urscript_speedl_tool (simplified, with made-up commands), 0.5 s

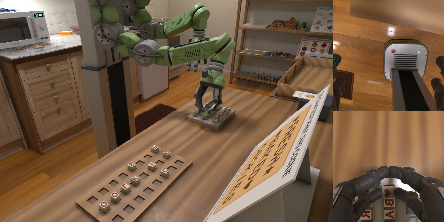R 141 413 816, -28 88 -37, -80 0 60, 0, tips 18 -6 146, 18 7 146, -18 15 146, -18 -17 147. L 158 359 1226, 0 100 0, -46 0 -89, 126, tips 18 74 147, 18 -74 147, -18 -74 147, -18 74 147. Base. Camera 486, -1 46 89, 100 2 0

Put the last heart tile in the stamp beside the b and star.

right: speedl(in_tool([-0.010, 0.003, 0.025, 0.00, 0.00, 0.00]), a=5)
right: rq_move(255)
right: set_thumb([0.000, 0.000, 0.000])
right: set_index([0.000, 0.000, 0.000])
right: set_middle([0.000, 0.000, 0.000])
right: set_ring([0.000, 0.000, 0.000])
left: speedl(in_tool([0.000, 0.000, 0.000, 0.00, 0.00, 0.00]), a=5)
left: rq_move(0)
left: set_thumb([0.000, 0.000, 0.000])
left: set_index([0.000, 0.000, 0.000])
left: set_middle([0.000, 0.000, 0.000])
left: set_ring([0.000, 0.000, 0.000])
set_base([0.000, 0.000, 0.000])
